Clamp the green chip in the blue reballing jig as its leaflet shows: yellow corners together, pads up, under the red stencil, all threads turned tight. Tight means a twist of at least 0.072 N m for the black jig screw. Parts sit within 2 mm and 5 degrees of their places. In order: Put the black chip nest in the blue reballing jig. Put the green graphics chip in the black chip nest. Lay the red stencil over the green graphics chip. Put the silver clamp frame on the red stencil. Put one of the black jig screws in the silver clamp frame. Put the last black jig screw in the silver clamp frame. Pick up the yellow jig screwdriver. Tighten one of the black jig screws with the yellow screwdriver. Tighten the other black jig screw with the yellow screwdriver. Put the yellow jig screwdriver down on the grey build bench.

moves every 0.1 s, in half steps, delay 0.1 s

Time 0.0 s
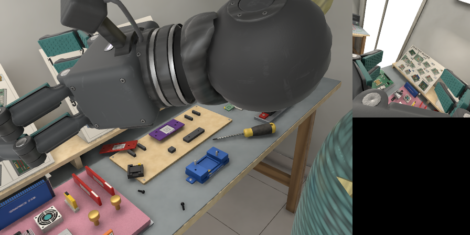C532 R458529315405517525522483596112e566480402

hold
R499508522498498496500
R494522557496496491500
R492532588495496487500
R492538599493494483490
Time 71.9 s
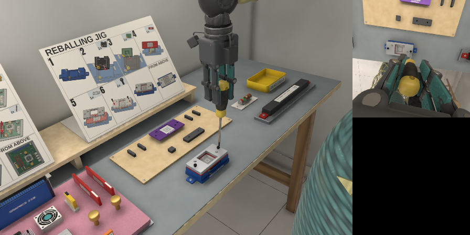C532 R519588418500600500576500565031e633506447

R500502500500392500500
R498500501500392500500
R498498501501392502500
R500500500501392502500
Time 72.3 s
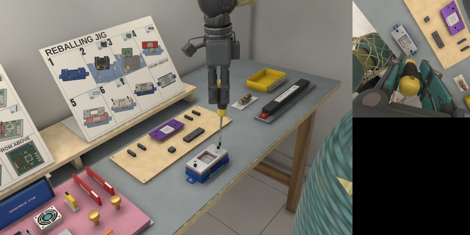C532 R519588418500600500502500600031e633517455

R502502499500394500500e493546529
R499500498500396500500
R497500499500396500500
R499500498500398500500
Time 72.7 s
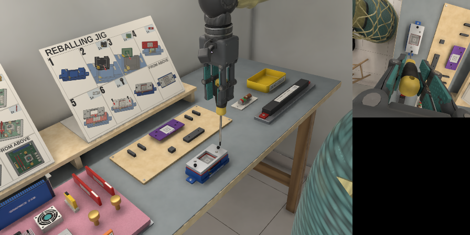C532 R519588418500600500428500569031e632527462

R500500500500398500500
R500500500500396500500e492540521
R500500500503398501500
R500500500503398501500
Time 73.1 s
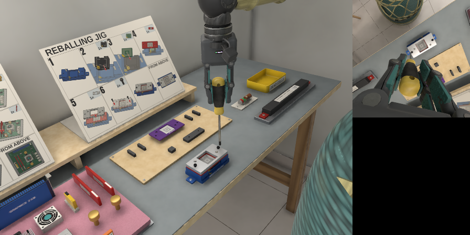C532 R519588418500600499400500497031e630535466

R499500498500398500500
R499500498500398500500e487538516
R500500500500398500500
R500500500502396499500
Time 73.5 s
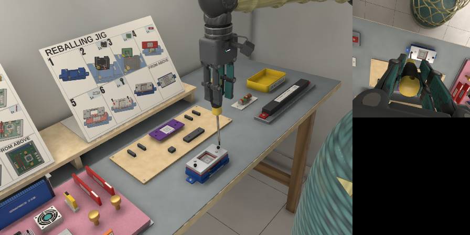C532 R519588418499600500432499427031e628543469

R499500498502396499500
R499500498500410500500
R500500500500452500500e495522509
R500500500500486500500
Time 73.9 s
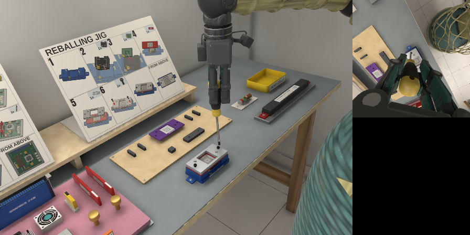C532 R519588418500600500501500400031e625549472

hold
hold
hold
R497498499501486502500
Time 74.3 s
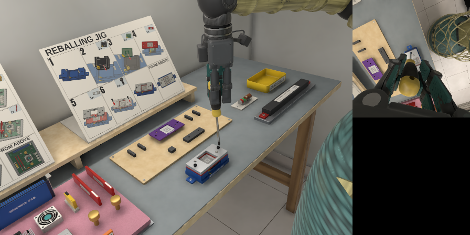C532 R519588418500600500508500400031e625551472

R496500495501474502500
R496506495500496500500
R499510498499528498500
R499506498500562500500
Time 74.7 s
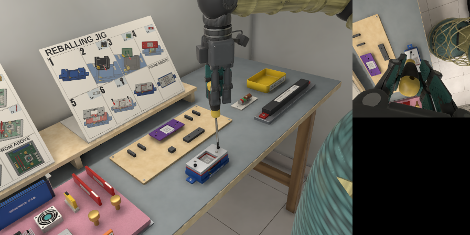C532 R518589418500600500515500401031e624551473

R499502498500590500500
R497500499500602500500e506470489
R497500497499602498500
R497500499499602498500
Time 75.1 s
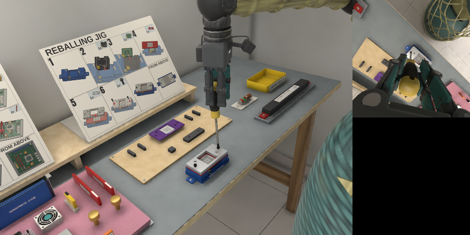C532 R518590417500600500455500411031e626546471

R497500499500602500500
R497500499500602500500e507470486
R497500499500604500500
R497500499498604501500
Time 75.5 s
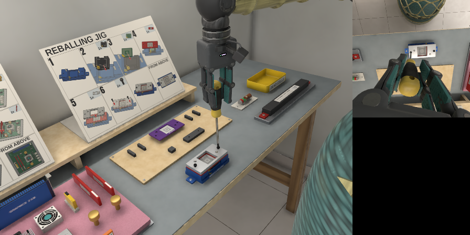C532 R517590417500600500405500469031e627538468

R497500499498602501500
R497500499498602501500
R496500502498604501500e508468483
R498500501498604501500
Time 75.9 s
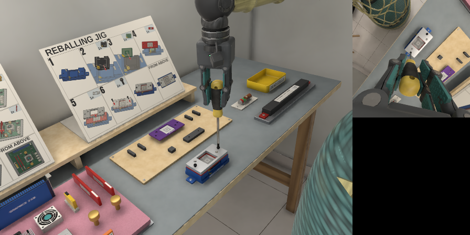C532 R517590418500600500411500547031e629529463

R498500501498606501500
R500502500500608500500
R500502500500608500500e507464475
R500502500500608500500
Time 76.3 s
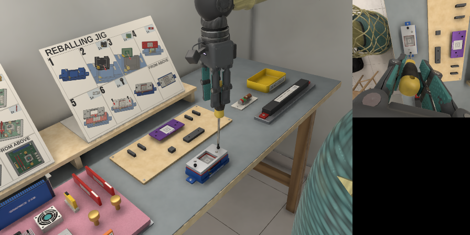C532 R517590418500600500474500597031e630521458

R500502500498608501500
R500502500498608501500
R500502500497606499500
R500502500497608499500e502456464
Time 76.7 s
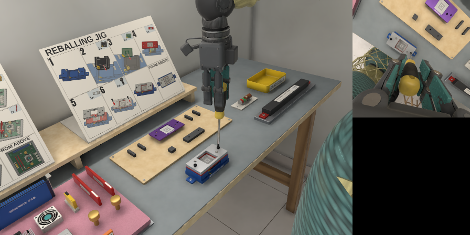C532 R517590419500600500554500584031e632511451

R501502497500608500500
R501502497500608500500
R501502497499608498500
R501502497497608499500
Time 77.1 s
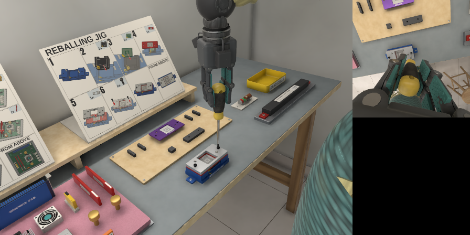C532 R518590419500600500599500516031e632500442

R500502496499608498500e491446443
R500502496499608498500
R501502497499608498500
R501502497499600498500
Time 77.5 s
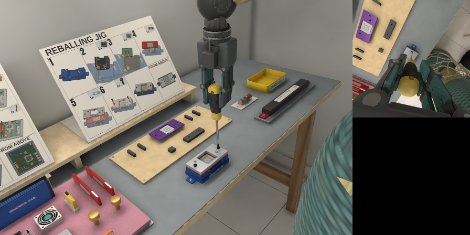C532 R518590418499600500578501437031e630488428

R500502496498588496500
R500502496498578496500
R500496496498556496500e473460437
R501488497
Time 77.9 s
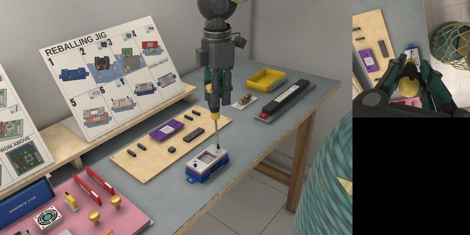C532 R518590418498600500519501402031e625476412

R499486498499476498500
R500494500500428500500
R502500504500400500500
R501500502500392500500
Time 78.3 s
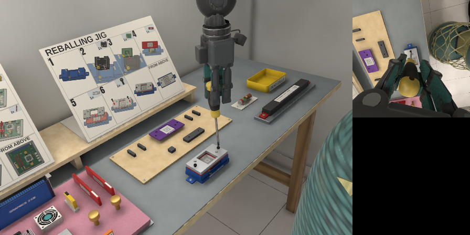C532 R518588418500600500534500406031e626477414

R497498499501392502500
R497498499501392502500
R500500500500394500500
R500500500500392500500
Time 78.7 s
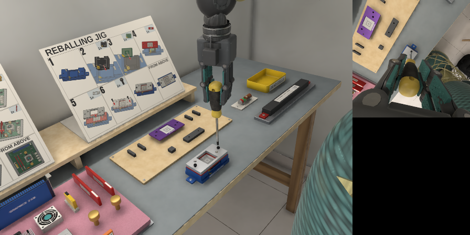C532 R518588418500600500593500462031e631490431

R500500500500392500500
R500500500500392500500
R500500500500392500500e505560552
R500500500500394500500
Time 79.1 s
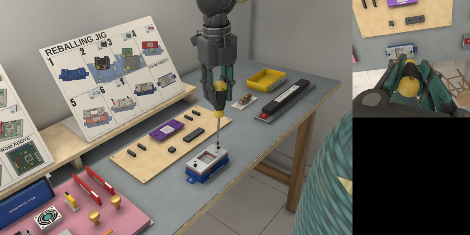C532 R518588418500600500590500543031e632502444

R500500500500394500500
R499500498498392501500
R499500498498392501500
R501500502501394502500
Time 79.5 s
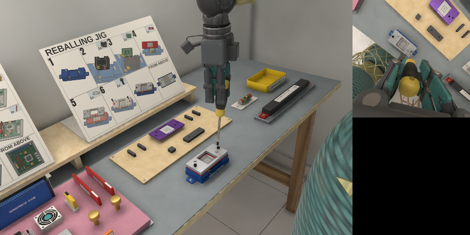C532 R518588418500600500528500596031e632514453

R500500500501392502500
R499500498500392500500e492546532
R500500500502394499500
R500502500500396500500
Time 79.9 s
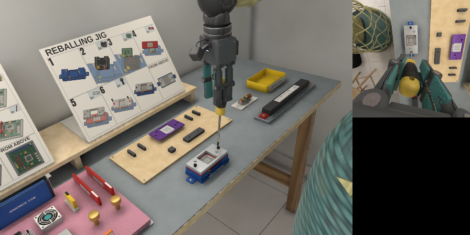C532 R518588418500600500448500586031e631524460

R499500498500396500500
R500500500500398500500e492540521
R500500500501398502500
R500500500501396502500
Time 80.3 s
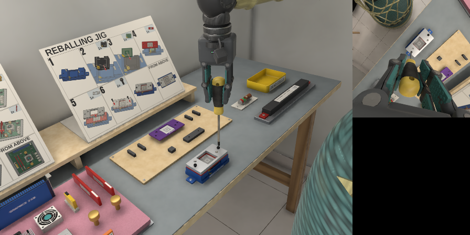C532 R518588418500600500403500523031e630532465

R499500498502398499500
R499500498502398499500e486536517
R500500500500398500500
R501500502500398500500
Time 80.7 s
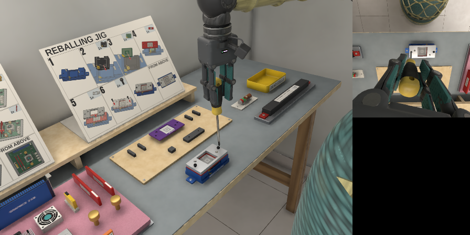C532 R518588418500600500416500446031e627540468

R500500500500398500500
R499500498501396502500e488538514
R499500498501402502500
R500500500502438499500
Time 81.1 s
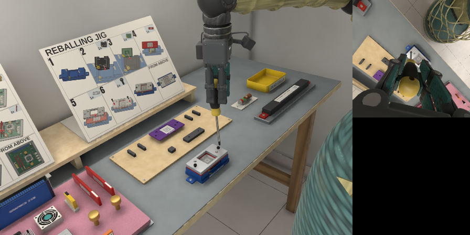C532 R518588418500600500479499402031e625548472

R499500498502478499500
R499498498
R500498500
R498500501500498500500
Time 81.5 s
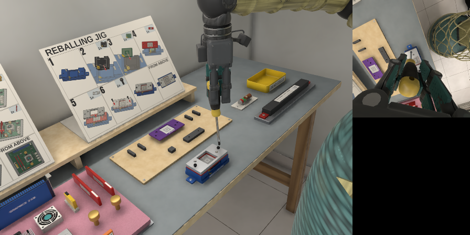C532 R518588418500600500507500400031e624550472

R497502497500486500500
R493502494500476500500
R494506496500494500500
R497510497500524500500
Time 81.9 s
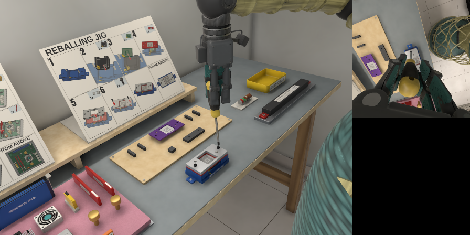C532 R517588417500600500517500401031e623551473

R499508498500560500500e505488496
R500502500498588501500e509480492
R500502500498600501500
R499502498497602499500
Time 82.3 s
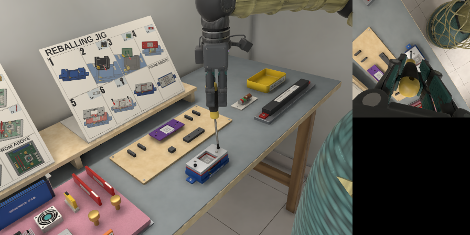C532 R517590417500600500476500403031e624548472

R499500498497602499500
R499500498497604499500e508472488
R499500498497604499500
R499500498496602500500
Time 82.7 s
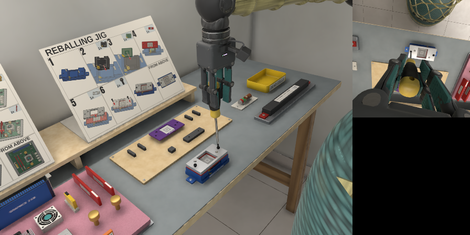C532 R517590418500600501414500450031e626540469

R498500496498602501500
R497500497498604501500e506468484
R497500499498604501500
R497500499496602502500
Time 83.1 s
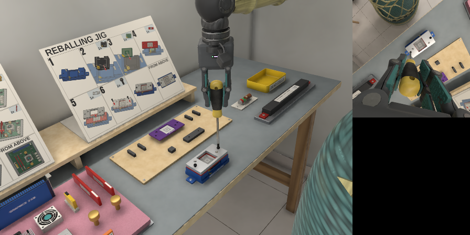C532 R517590417500600501404500527031e628532465

R497500499496604502500
R498500501498606501500e509466481
R500500500498606501500
R500500500498608501500
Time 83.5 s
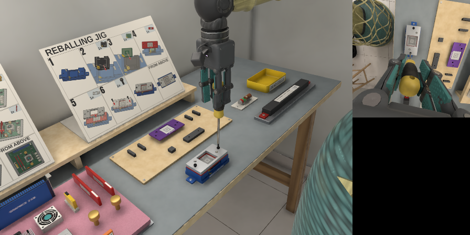C532 R517590418500600500453500588031e629524460

R500500500497608499500
R500500500497608499500e505460472
R502500499497608499500
R502500499497608499500
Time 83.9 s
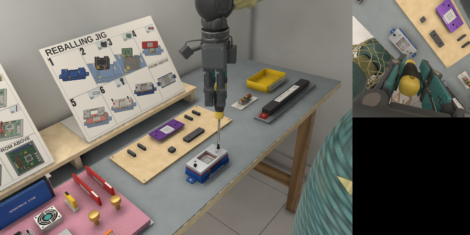C532 R517590418500600501533500594031e631514454

R501500497497608499500
R500500496497608499500e499454461
R501500497497608499500
R501500497497608499500
